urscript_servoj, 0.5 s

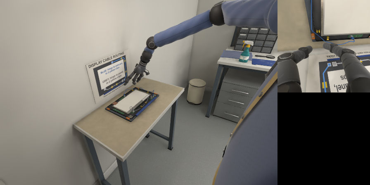R joints 88 49 -112 79 -40 0 28, 968 -403 908, 39 20 -90, -11 98 16, 77, tips 0 -48 176, 15 6 175, -15 97 175. Torso joints 829. Base. Camera 164 330 1468, 61 -59 -52, -72 -70 -5
servoj([1.5314, 0.8496, -1.9568, 1.3872, -0.7018, -0.0037, 0.4825])
rq_move(126)
set_thumb([0.000, -0.048, 0.176])
set_index([0.015, 0.006, 0.175])
set_middle([-0.015, 0.097, 0.175])
set_torso([0.829])
set_base([0.000, 0.000, 0.0000])

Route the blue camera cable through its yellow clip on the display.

servoj([1.6134, 0.6837, -2.0545, 1.2442, -1.0256, 0.0890, 0.4220])
set_index([0.015, 0.006, 0.176])
